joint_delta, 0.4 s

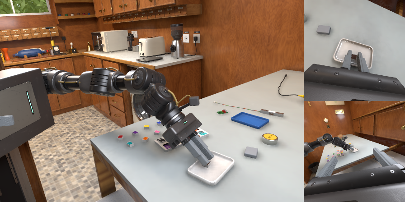R joints 51 75 -8 143 -50 -17 -66, 485 -295 215, 85 52 -7, 52 -85 9, 110. L joints 92 -10 -61 20 -49 -27 -103, 838 -25 28, 70 -26 -67, -35 -94 0, 18. Torso joints 523. Camera 884 -526 379, -33 88 -34, 94 32 -8

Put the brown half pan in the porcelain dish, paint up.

R499500500500500500500500 L499501498502500501502517
